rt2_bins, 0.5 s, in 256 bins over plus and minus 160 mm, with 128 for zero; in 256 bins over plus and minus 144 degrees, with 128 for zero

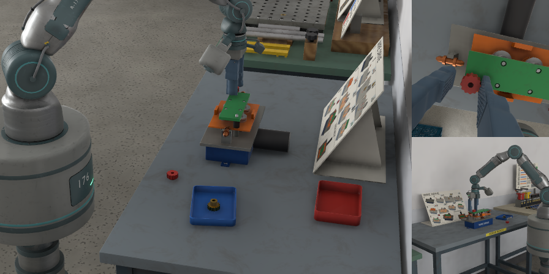R 491 334 146, 0 0 -100, -5 -100 0, 40. Base. Camera 867 -1450 941, -22 86 -46, 97 25 2

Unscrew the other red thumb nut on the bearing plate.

0 118 137 128 128 128 71 141 128 128 128
